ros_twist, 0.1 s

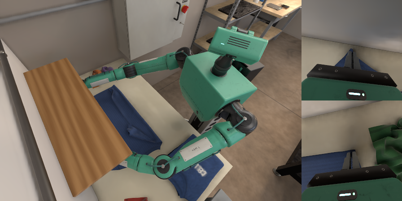R 842 -434 797, 40 11 -91, 27 -96 0, 5. L 830 63 798, 49 13 -86, 26 -96 1, 3. Base. Camera 598 348 1776, -27 -52 -81, -92 39 5

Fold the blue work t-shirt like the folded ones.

right_twist: {linear: {x: -0.001, y: 0.002, z: 0.004}, angular: {x: 0.00, y: 0.00, z: 0.00}}
right_gripper: {position: 0.006}
left_twist: {linear: {x: 0.000, y: 0.000, z: 0.000}, angular: {x: 0.00, y: 0.00, z: 0.00}}
left_gripper: {position: 0.000}
cmd_vel: {linear: {x: 0.000, y: 0.000}, angular: {z: 0.00}}
